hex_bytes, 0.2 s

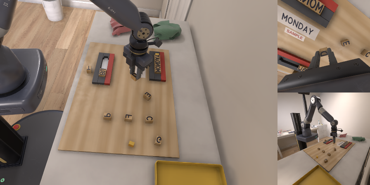R 44 568 533, 1 100 0, 70 -1 -71, 27. Camera 647, 8 79 61, 99 -10 0

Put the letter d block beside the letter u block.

74657880F7FC7FF4CCD3E
